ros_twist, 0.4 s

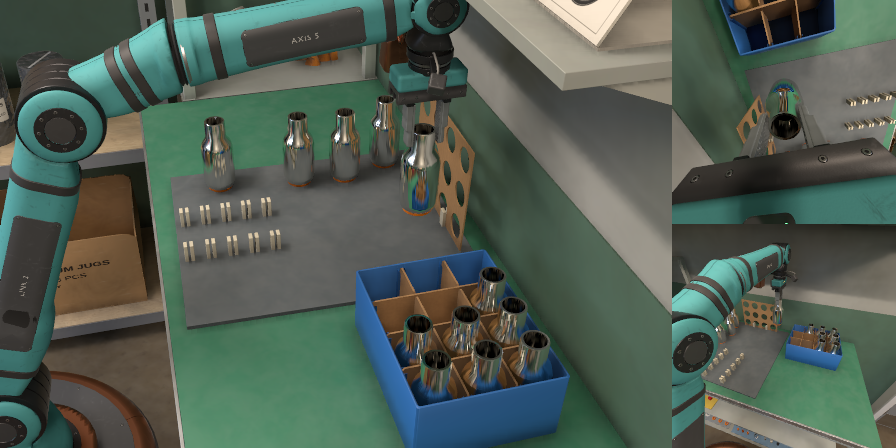R 802 -34 295, 0 1 -100, -100 -1 0, 40. Base. Camera 389 -1082 937, 20 78 -59, 97 -25 0

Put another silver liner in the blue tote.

twist: {linear: {x: -0.035, y: -0.281, z: -0.024}, angular: {x: 0.00, y: 0.00, z: 0.00}}
gripper: {position: 0.030}
cmd_vel: {linear: {x: 0.000, y: 0.000}, angular: {z: 0.000}}
